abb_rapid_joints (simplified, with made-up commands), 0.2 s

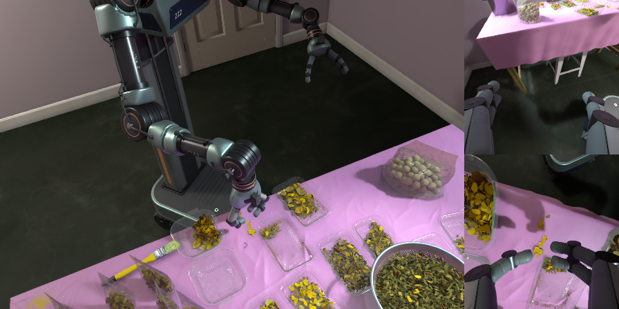R joints 16 25 80 24 -97 -76, 495 -406 780, 0 0 -100, 32 95 0, 24, tips 0 -21 130, 12 20 130, -12 20 130. L joints -12 38 90 90 -50 8, 477 315 793, 53 -60 -60, -80 -58 -13, 126, tips 0 75 145, 12 -74 147, -12 -74 147. Torso joints 725. Camera 805 -894 1613, -40 58 -71, 87 47 -10
T_ROB_R: MoveAbsJ [16.1,24.7,80.4,23.9,-97.4,-75.5], v10, fine, tool0;
T_ROB_R: g_MoveTo 24.0;
T_ROB_R: Set_thumb [0.0,-21.0,129.6];
T_ROB_R: Set_index [11.5,19.9,130.4];
T_ROB_R: Set_middle [-11.5,20.3,130.4];
T_ROB_L: MoveAbsJ [-12.0,38.5,90.2,89.7,-50.1,8.0], v10, fine, tool0;
T_ROB_L: g_MoveTo 126.1;
T_ROB_L: Set_thumb [0.0,75.2,145.4];
T_ROB_L: Set_index [11.5,-74.1,146.5];
T_ROB_L: Set_middle [-11.5,-74.1,146.5];
Set_torso [724.6];

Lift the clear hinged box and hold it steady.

T_ROB_R: g_MoveTo 24.3;
T_ROB_R: Set_thumb [0.0,-21.5,129.7];
T_ROB_R: Set_index [11.5,20.2,130.7];
T_ROB_R: Set_middle [-11.5,20.4,130.8];
